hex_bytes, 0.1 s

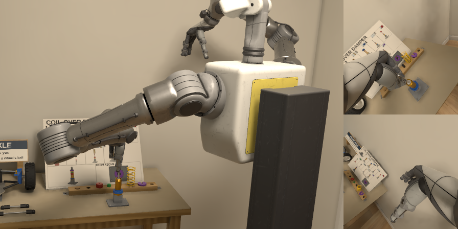R 102 150 1878, 0 100 0, -65 0 76, 104, tips 9 -10 133, 25 112 135, 7 113 135, -11 113 131. L -169 586 1686, 1 100 0, -3 0 -100, 0, tips 17 -40 134, 18 -58 136, 7 -47 74, -11 -45 66. Base. Camera 734, 1 21 98, 100 -6 0

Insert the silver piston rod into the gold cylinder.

800800800800800800000800800800800800800800800800800800800800800846800800800FFF800800800800800800800800800800800800800800800
